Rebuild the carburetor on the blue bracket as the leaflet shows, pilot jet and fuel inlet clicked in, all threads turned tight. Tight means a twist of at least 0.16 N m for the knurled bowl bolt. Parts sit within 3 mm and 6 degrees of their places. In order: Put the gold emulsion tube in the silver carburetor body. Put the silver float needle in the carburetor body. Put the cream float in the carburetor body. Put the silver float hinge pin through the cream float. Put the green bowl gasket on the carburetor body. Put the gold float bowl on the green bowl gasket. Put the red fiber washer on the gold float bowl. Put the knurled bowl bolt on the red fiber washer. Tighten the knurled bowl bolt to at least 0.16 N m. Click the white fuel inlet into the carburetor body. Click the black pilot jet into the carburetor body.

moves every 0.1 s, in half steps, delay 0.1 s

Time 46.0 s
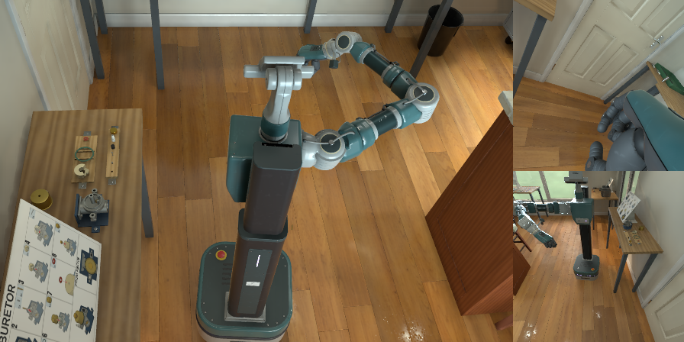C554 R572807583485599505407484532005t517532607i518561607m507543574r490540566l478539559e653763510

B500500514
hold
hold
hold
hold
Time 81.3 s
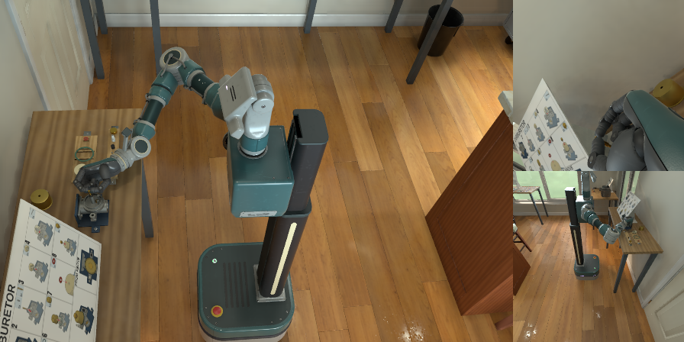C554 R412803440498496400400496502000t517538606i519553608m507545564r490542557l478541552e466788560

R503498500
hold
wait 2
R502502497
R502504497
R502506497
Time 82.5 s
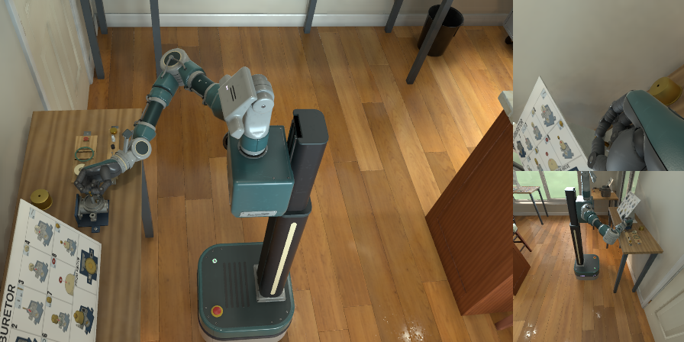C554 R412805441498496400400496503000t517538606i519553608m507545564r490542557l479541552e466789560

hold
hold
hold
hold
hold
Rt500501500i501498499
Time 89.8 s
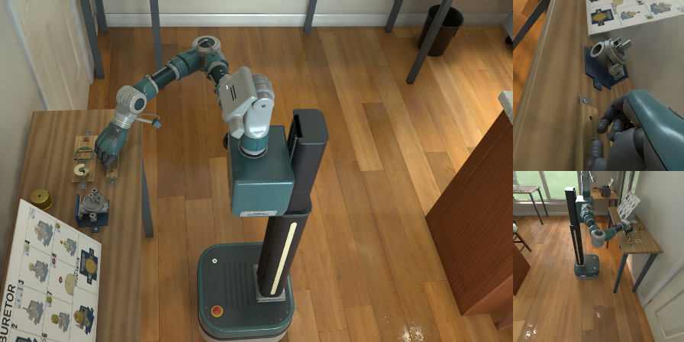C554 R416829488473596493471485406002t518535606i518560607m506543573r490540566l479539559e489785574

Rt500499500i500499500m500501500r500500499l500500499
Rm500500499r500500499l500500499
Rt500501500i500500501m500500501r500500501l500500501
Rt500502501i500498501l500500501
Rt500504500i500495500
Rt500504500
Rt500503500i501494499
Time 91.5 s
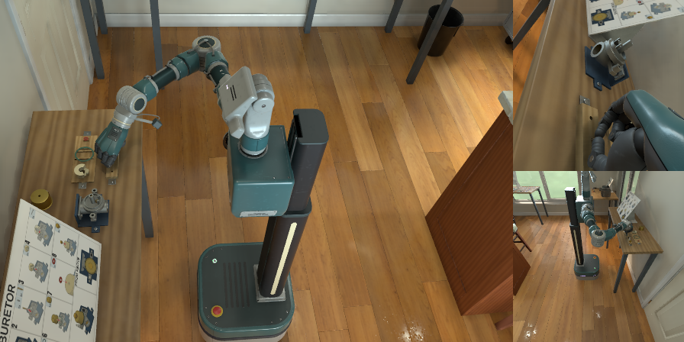C554 R416829488473596493471485406000t518539606i519552607m506544571r490540563l479540557e489785574

R502484497
R502486497
R502490497
Rm500500499
hold
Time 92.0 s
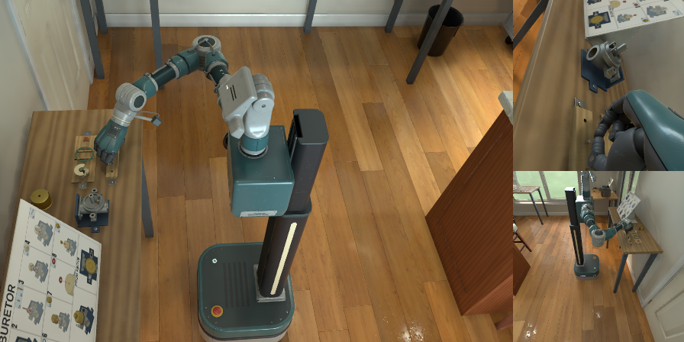C554 R416826488473596493471485406000t518539606i519552607m506544571r490540563l479540557e489785574

R503498500
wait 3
Rm500500501
Rt500498500i499504500m500500502r500500501l500499501
Rt500495501i499508500m500499503r500500502l500500502
Rt500494501i499509501m500500502l500500502
Rm500500502r500500502l500500502
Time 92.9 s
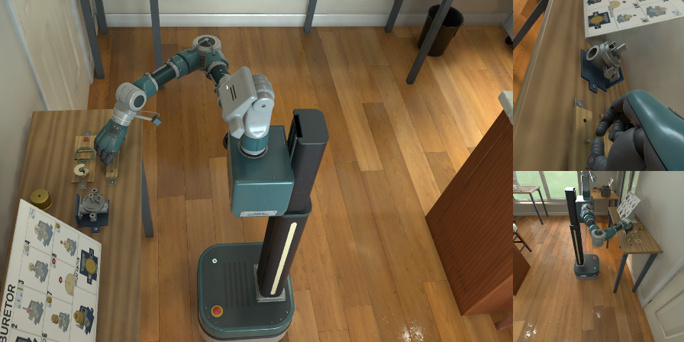C554 R416826488473596493471485406001t517535606i518558607m507543573r490540564l478540558e489784574

Rt500498500
Ri500501500r500500501
R502500497499500502500
R502502497496500502500
hold
hold
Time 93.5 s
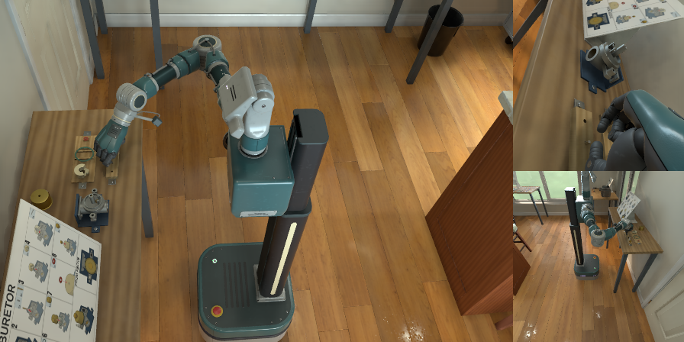C554 R416826488472596492471483406005t517533606i518561608m507543574r490540566l478539560e490784574

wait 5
R501506498502500501500
R501512498503500500500t500502500i500498500
R502516497t500502499i500498499m500500499r500500499l501500499
R502512497503500500500t500502500i500498500m500500501r500500501l501500500
R501508498t500501499i500499499m499500500r500500499l500500499
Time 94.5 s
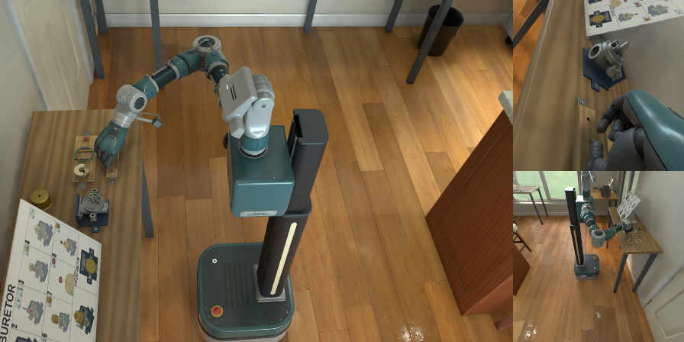C554 R416829488472596493471484406002t517534606i518560608m507543573r490540565l479539559e489785574

R501502498m500500499r500500499l500500499
Rt500499500i500499500m500501500r499500500l500499500
Rt500499500i500499500m500500499r500500499l500500499
Rm500500499
Rt500500501i500501500m500500501r500500501l500500501
Rt500502501i500498501
Rt500504501i500496501
Rt500504500
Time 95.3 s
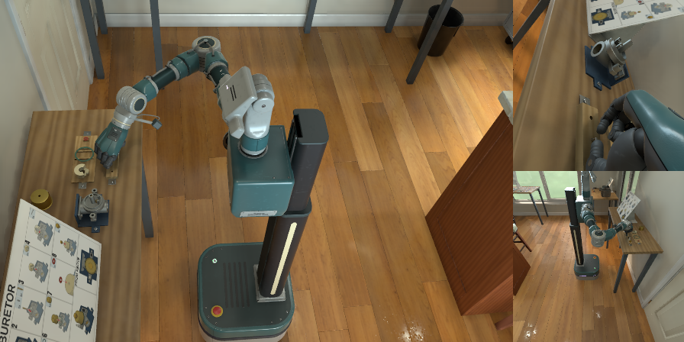C554 R416829488472596493471485406001t517535607i518558608m506543574r490540566l478539559e489785574

Rt500504500i501494500
Ri501495499
Rt500502500
Rt500500499i500498499
Rm500500498r500500498l501500498
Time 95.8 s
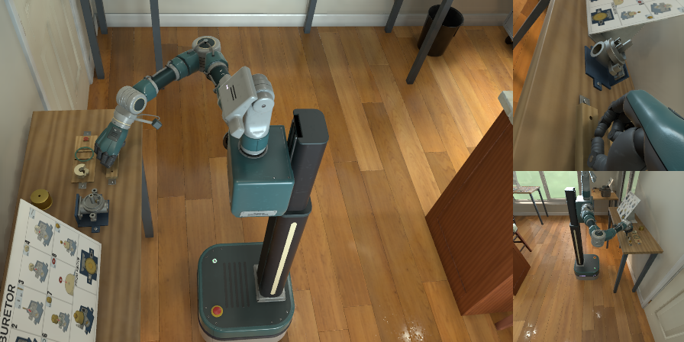C554 R416829488472596493471485406000t517539607i519553609m506544574r490540566l478539560e489785574

hold
Rt500502499i500498499m500500497r500500497
Rr500501498l500501498
R502498497
R502492497
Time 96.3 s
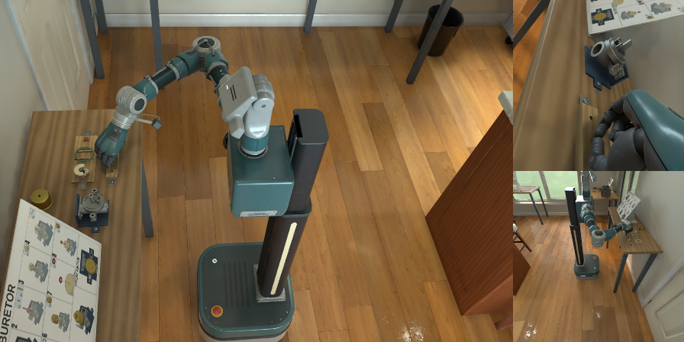C554 R416829488472596493471485406000t517538606i519552608m507544571r490540563l479539557e489785574

R502486497
R501484498
R503486500
R503490500
hold
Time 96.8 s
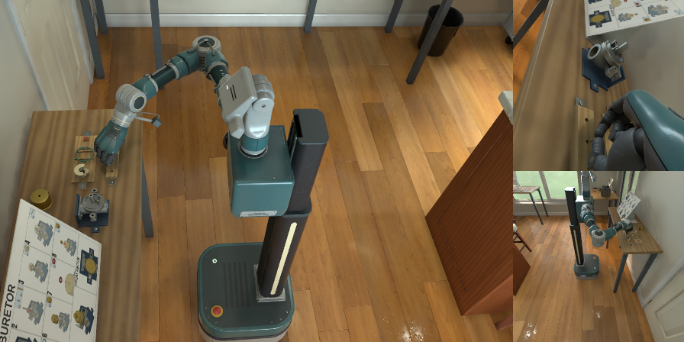C554 R416827488472596493471485406000t517538607i519552608m507544571r490541563l479540556e489785574

R502498497
R502498497
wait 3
Rt500501499i500499499
Rt500501500i500499500
Rt500499500i500501500
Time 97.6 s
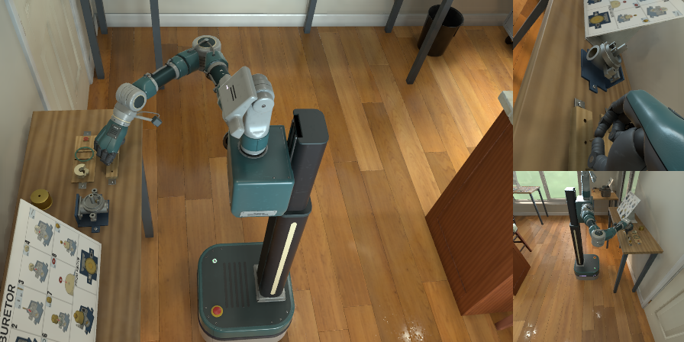C554 R416826488472596493471485406000t517538606i519552608m507544571r490541563l479540556e489785574

Rt500498500i500502500
Rt500497500i500503500
Rt500493501i499509500m500500502r500500502l500500501
Rt500496500l500500502
Rm500500502r500500502l500499502
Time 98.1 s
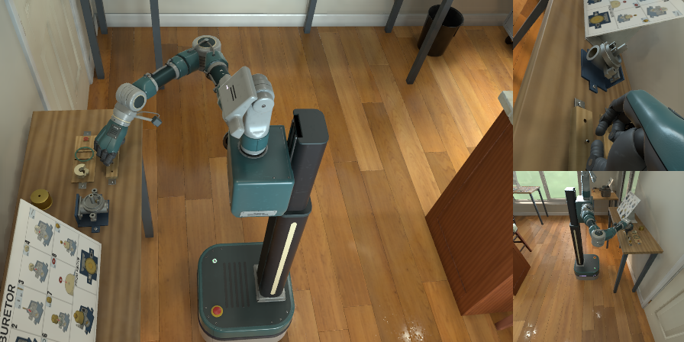C554 R416826488472596493471485406004t517532607i518560608m507544572r490541564l478540557e489785574

Rm500500502r500500502l500500501
Rl500500501
Ri500499500l501500501
R501500498497500500500
hold
R503500500496500502500
hold
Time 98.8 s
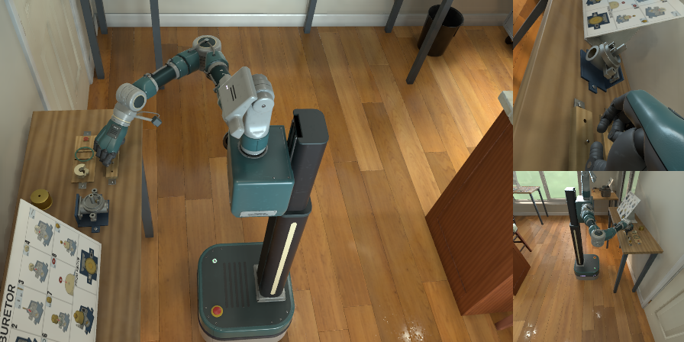C554 R416826488472596492471484406005t517532607i518561608m507543574r490541566l479540559e489785574

hold
hold
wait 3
R504502498506500509500
R505506496511502520500
R508508496514502529500
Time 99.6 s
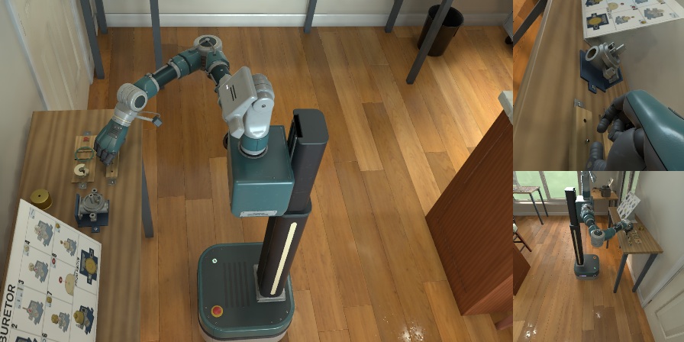C554 R416826488470595492471483406005t517532607i518561608m507543574r490541566l479540559e490785574

R508508496514500532500t500503500i500498500
R508510496513500526500t500502499i500498499m500500499r500500499
R505512496507500517500t500502500m499500500r500499500
Rt500500499i500498499r500500499
Rm500500499r500500498l500500499
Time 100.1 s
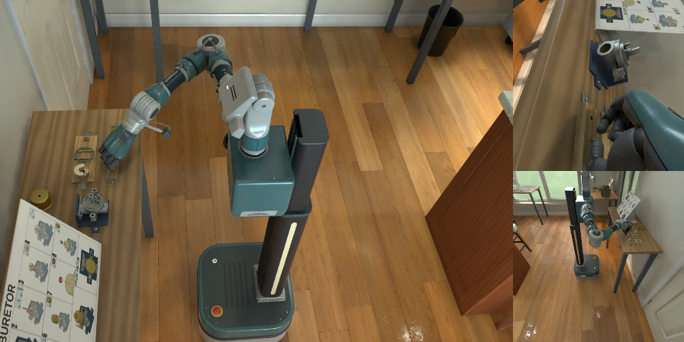C554 R417829487450586502474487404002t517534606i518559608m506543574r490540566l479540559e493784575

R502500497502500501500t500501500i500500501m500500501r500500501l500499500
Rr500500501
Ri500501500l500500501
hold
Rt500502500i500496499
R501498498t500504500i500495500
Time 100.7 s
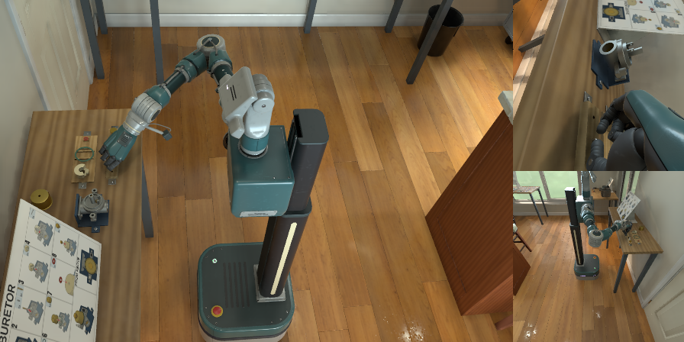C554 R417829487448586502474487404001t517535606i518559608m506543574r490540566l479539560e493785575

hold
Ri500495500
Rt500502500
Rt500503500i500496500
Rt500499500i500499500
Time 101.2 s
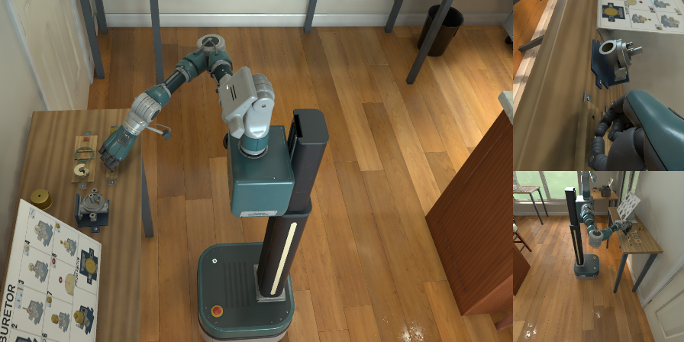C554 R416829487448586502474487404000t517539606i519553608m506543574r490540566l479539560e493785575

Rt501500499i501498498m500500498r500500499l500500499
Rr500500498l500500498
Rt500502499i500497499m500500497r500500497l500500497
hold
hold
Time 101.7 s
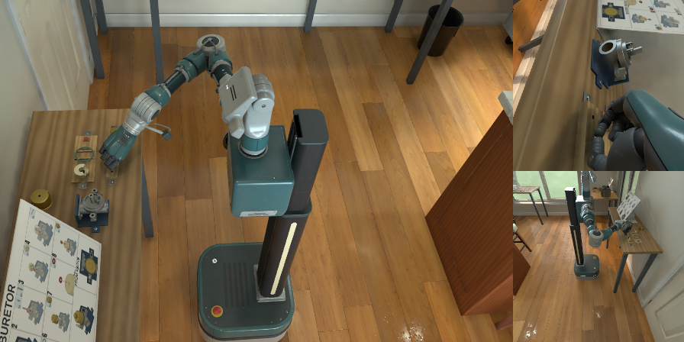C554 R416829487448586502474487404000t517538606i519553608m506543572r490540564l478539557e493785575

R503494500m500500499
R503488500
R502484497
R502486497
R502490497
